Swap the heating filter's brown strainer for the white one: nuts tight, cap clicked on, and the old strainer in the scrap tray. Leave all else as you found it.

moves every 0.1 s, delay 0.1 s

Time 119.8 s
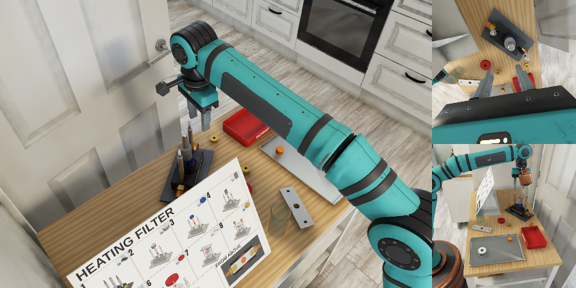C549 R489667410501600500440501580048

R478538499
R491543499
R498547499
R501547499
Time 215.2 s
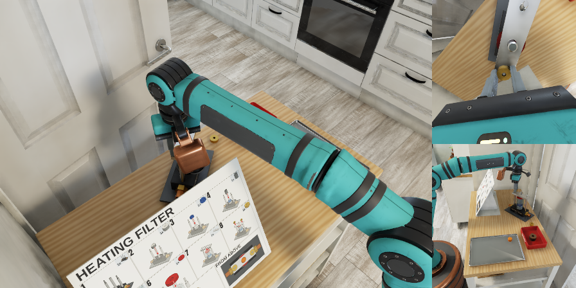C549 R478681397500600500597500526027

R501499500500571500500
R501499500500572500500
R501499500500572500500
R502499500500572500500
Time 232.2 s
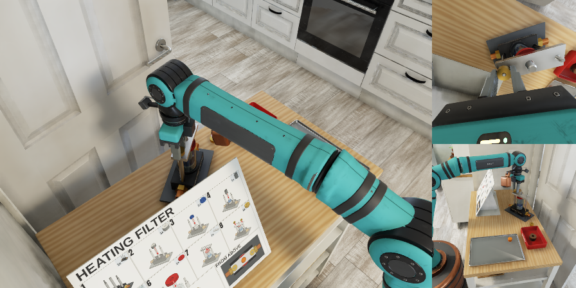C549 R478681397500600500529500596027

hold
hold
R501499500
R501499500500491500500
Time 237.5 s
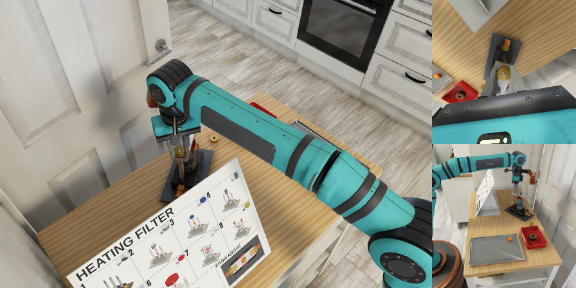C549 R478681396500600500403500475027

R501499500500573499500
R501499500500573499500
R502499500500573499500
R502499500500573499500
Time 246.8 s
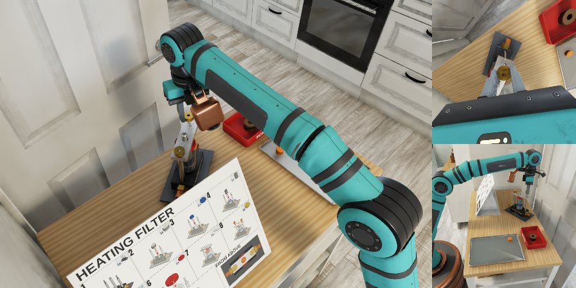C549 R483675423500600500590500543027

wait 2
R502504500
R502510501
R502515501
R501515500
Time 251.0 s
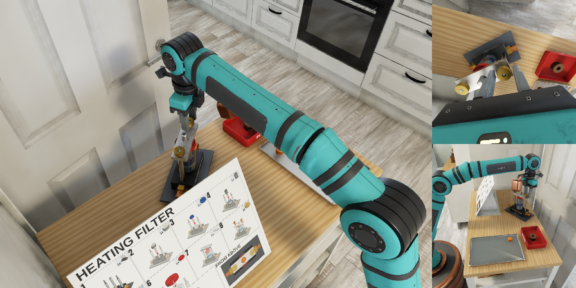C549 R483681423500600500537500593038

hold
R501499499500484500500
R501499499500462500500
R501499499500441500500
R501498500500431500500
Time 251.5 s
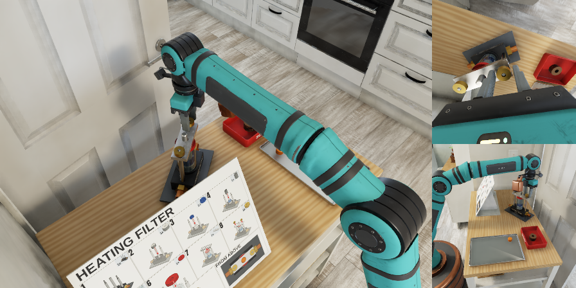C549 R483681423500600500524500597038

R502498500500428500500
R502498500500427500500
R502498499500427500500
R501498499500427501500
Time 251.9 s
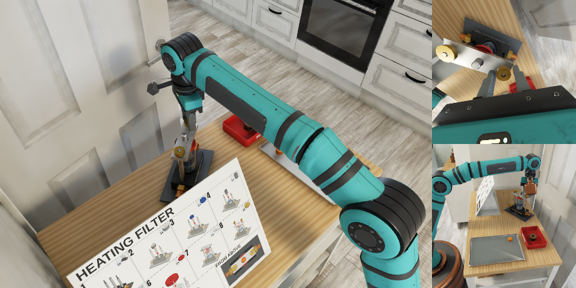C549 R483681423501600500449500586038

R501498499500427501500
R501498499500428501500
R502498499500428500500
R502498499500428500500
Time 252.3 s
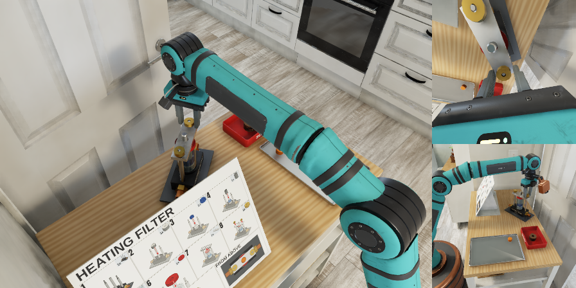C549 R483681423500600500402500521038

R502498500500427501500
R501498500500427501500
R501498500500427501500
R501499499500427500500
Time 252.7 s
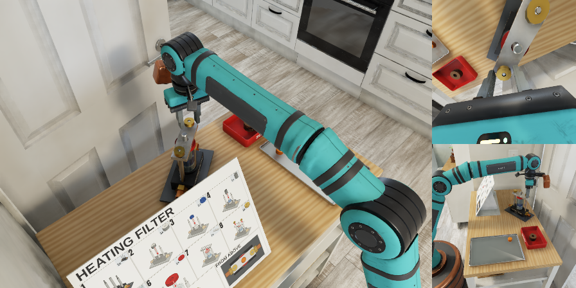C549 R483681423500600500417500444038

R502499499500427500500
R502499499499427500500
R502498500499427500500
R501498500499428500500
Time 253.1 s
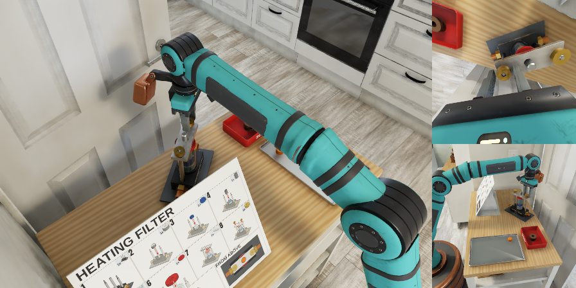C549 R483681423500600501485501401038

R501498500500428501500
R501498499500428501500
R502498499500427500500
R502498500499427500500
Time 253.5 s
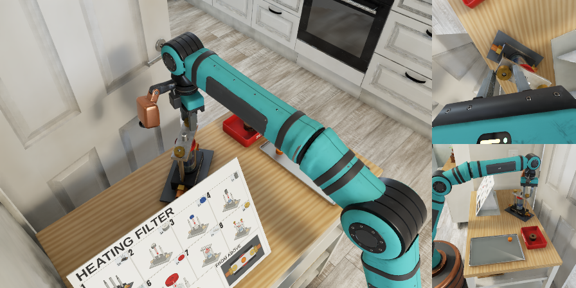C549 R483681423500600500561501421038

R501499500499427499500
R501499500499427500500
R501498499500433500500
R502498499500449500500
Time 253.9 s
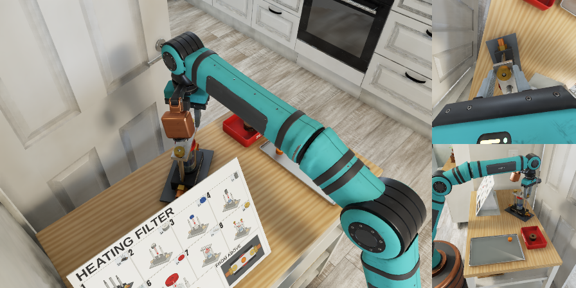C549 R483681423500600500600500491038

R502498499500467500500
R502499500500483500500
R501499500
hold
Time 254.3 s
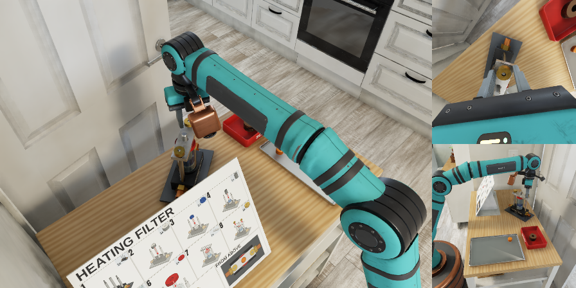C549 R483681423500600499593500537038

hold
hold
R502498499500500500462
hold
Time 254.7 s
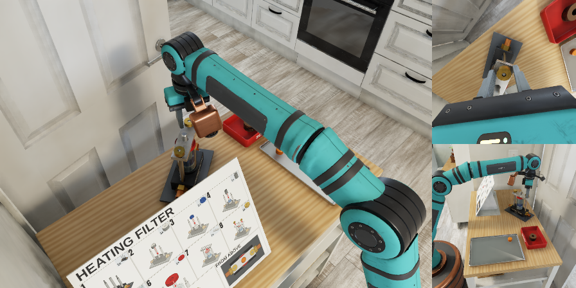C549 R483681423500600500592500539036

hold
hold
R502498499500509500500
R502498499500529500500
R502498499500551500500
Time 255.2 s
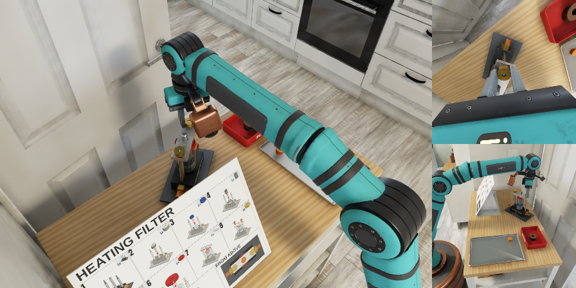C549 R483681423500600500592500538027

R502498499500565500500
R502498499500571500500
R502498499500572500500
R502498499500572500500
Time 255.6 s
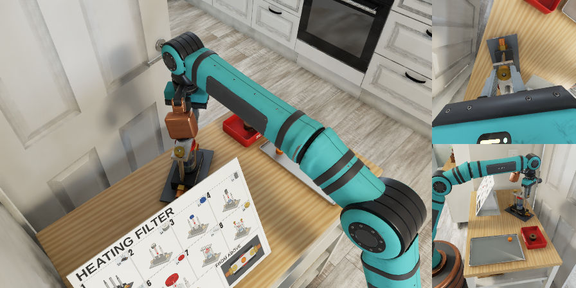C549 R483681423500600500597500478027

R502498500500572500500
R501498500500573500500
R501498500500573499500
R501498499500572499500
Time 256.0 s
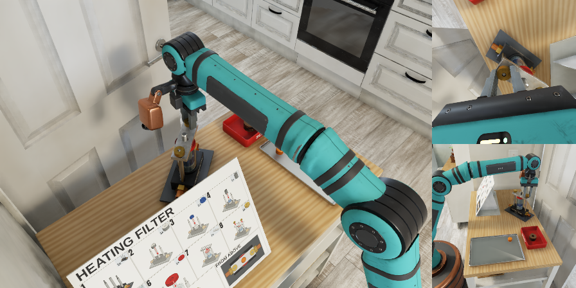C549 R483681423499600500551500414027

R501498499500572499500
R501498499500572500500
R502498500500572500500
R502498500500572500500
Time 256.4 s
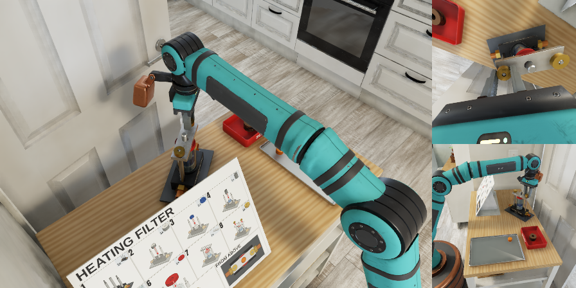C549 R483681423500600500473500404027

R502498500500572500500
R502498500500572500500
R501498500500572499500
R501498500500571499500
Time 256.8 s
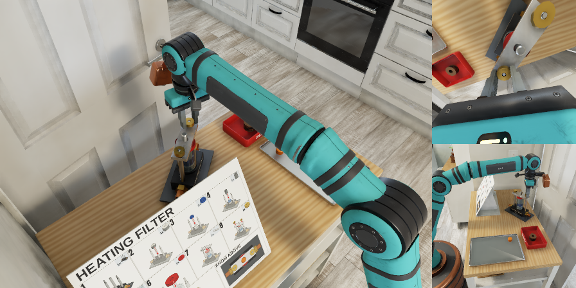C549 R483681423500600500412500453027

R501498500500571499500
R502498500500572499500
R502498500500572499500
R502498500500572499500
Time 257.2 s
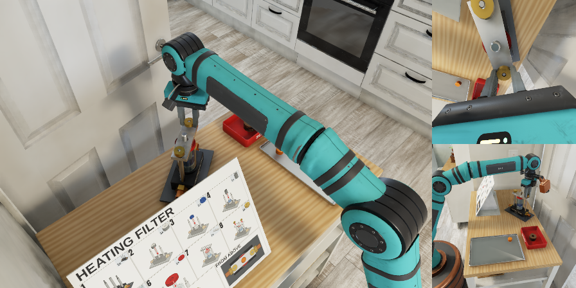C549 R483681423500600500405500530027

R502498500500572499500
R502498499500572499500
R502498499500572499500
R502498499500572500500
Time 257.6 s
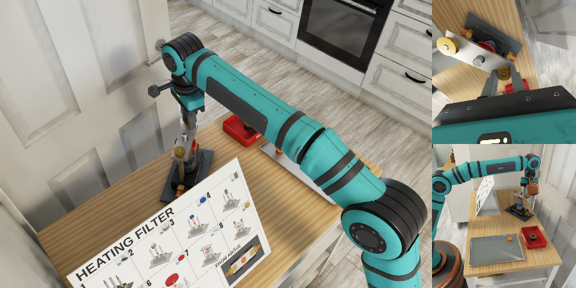C549 R483681423500600500456500590027

R502498499499568500500
R502498500499549500500
R502498500499528500511
hold
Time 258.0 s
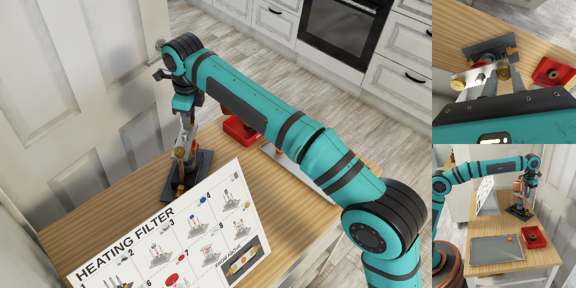C549 R483681423500600500523500597027

hold
R501499499
R501499499500496500500
R501498499500477500500
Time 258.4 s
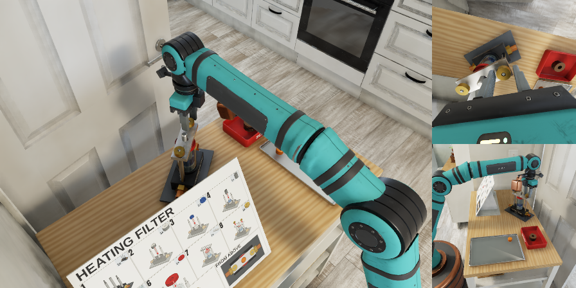C549 R483681423500600500538500592038

R501498499500455500500
R501498500500437500500
R501499500500429500500
R502499500500427500500
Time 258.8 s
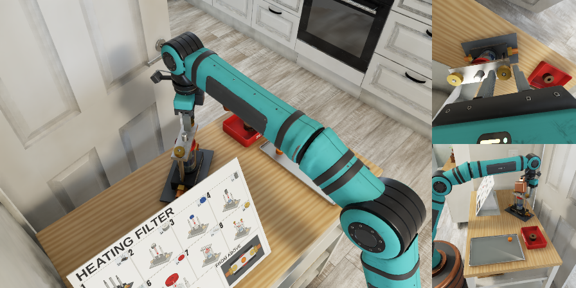C549 R483681423500600499501501600038

R502499499500427501500
R502498499500427501500
R501498499500428501500
R501498500501428501500
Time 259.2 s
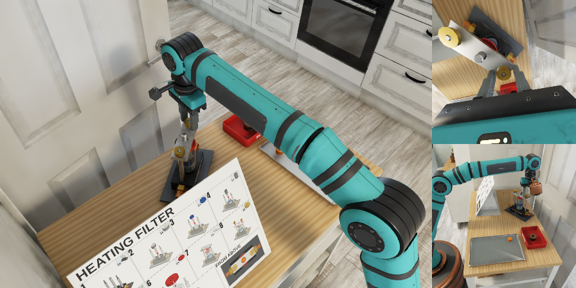C549 R483681423500600499428501569038

R501499500501427501500
R502498499500427501500
R502498499500427500500
R502498499500427500500
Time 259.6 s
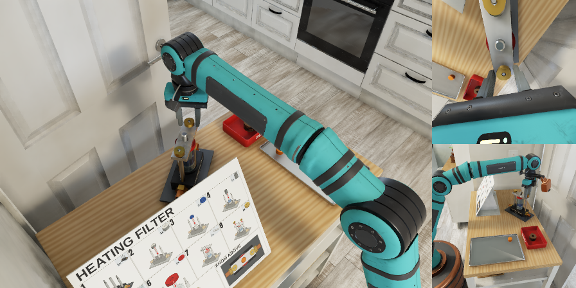C549 R483681423500600500400500495038

R501499500500427501500
R501499500500427501500
R501499500500428501500
R502498499500428500500
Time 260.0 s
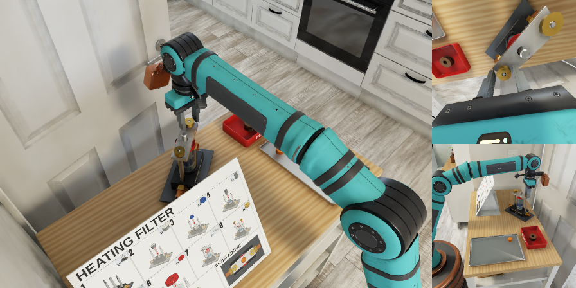C549 R483681423500600500435500424038

R502498499500428500500
R502498499499427500500
R501499500499427500500
R501499500499427500500
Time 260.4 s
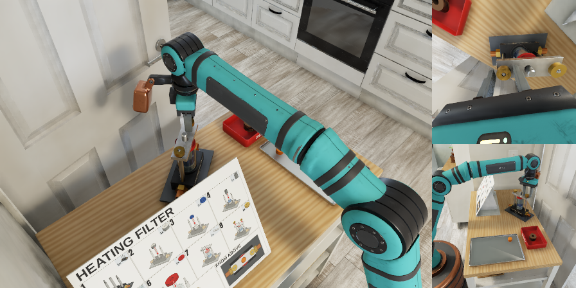C549 R483681423500600501511501401038

R501499500500427500500
R501498499500427500500
R502498499500427500500
R501498500499428500500
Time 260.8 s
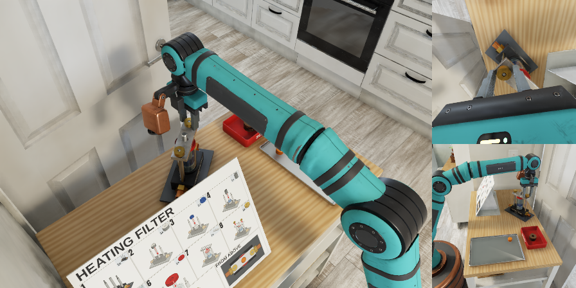C549 R483681423500600500580500440038

R502499500499428500500
R501499500499438500500
R501499499500453500500
R501498499500472500500
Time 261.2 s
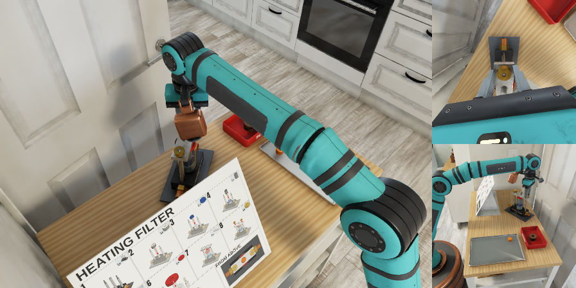C549 R483681423500600499599500515038

hold
hold
hold
hold
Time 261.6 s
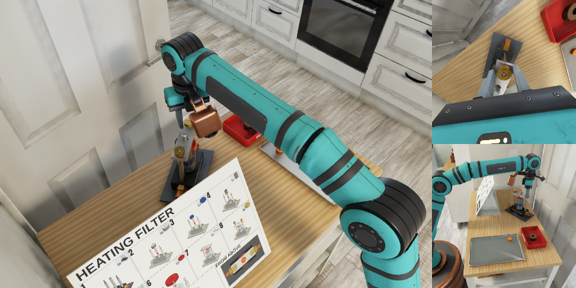C549 R483681423500600499592500539038

R502498500500500500462
hold
hold
hold
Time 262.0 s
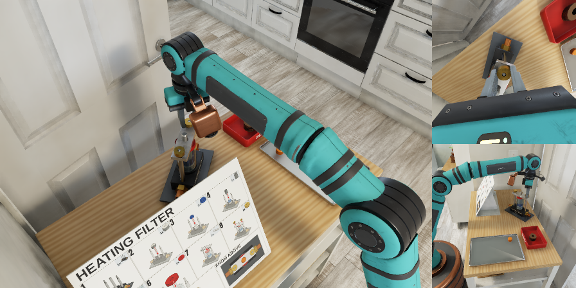C549 R483681423500600499592500539027

R501498499501505500500
R501498499501525500500
R501498499501546500500
R501498500500563500500
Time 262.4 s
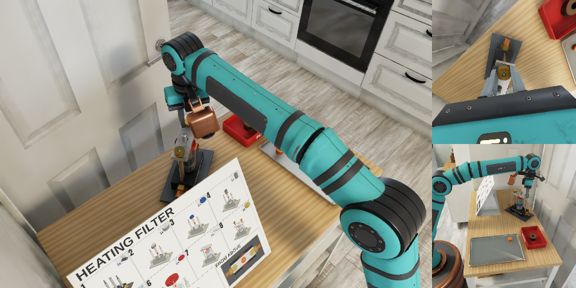C549 R483681423500600500596500527027

R502498500500569500500
R502498500500571500500
R501498500500572500500
R501498500500572500500
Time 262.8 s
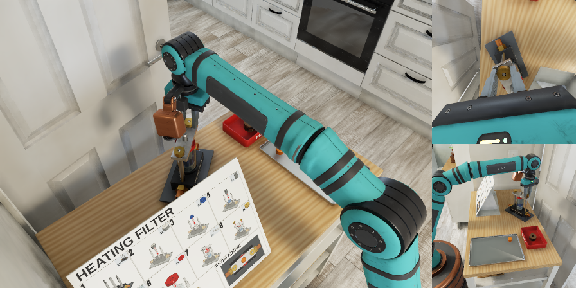C549 R483681423500600499588500453027

R501498500500572500500
R501498500500572499500
R501498500500572499500
R501498500500572499500
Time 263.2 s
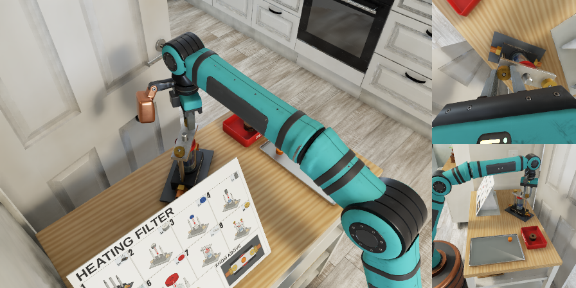C549 R483681423500600500527500404027

R501498500500572500500
R501498500501572500500
R501498500501572500500
R501498500500571500500
